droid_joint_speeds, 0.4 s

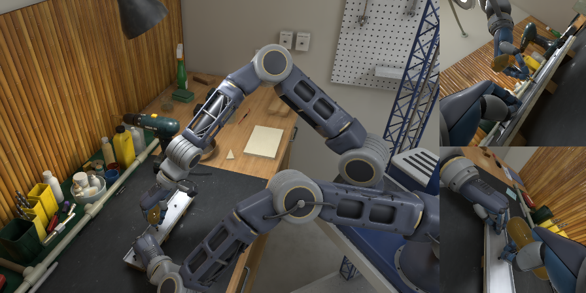R joints 55 48 50 101 -66 19 36, 760 -289 67, -2 7 -100, 100 -4 -2, 0, tips 18 34 102, 19 46 105, 4 36 103, -9 38 101. L joints -32 73 -30 66 125 77 -129, 811 -242 34, 15 -66 -74, -16 72 -68, 0, tips 12 -41 102, 18 -44 106, 4 -43 106, -10 -38 102. Torso joints 528. Camera 866 374 787, -33 -74 -59, -91 42 -1

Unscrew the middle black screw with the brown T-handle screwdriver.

[0.36, 0.90, 1.01, -0.53, 0.49, 1.04, -2.24, 1.00, 0.000, 0.000, 0.000, 0.000, 0.000, 0.000, 0.000, 0.000, 0.000, 0.000, 0.000, 0.000, 0.00, 0.01, 0.00, 0.00, 0.00, 0.00, 0.00, 1.00, 0.000, 0.000, 0.000, 0.000, 0.000, 0.000, 0.000, 0.000, 0.000, 0.000, 0.000, 0.000, 0.002]
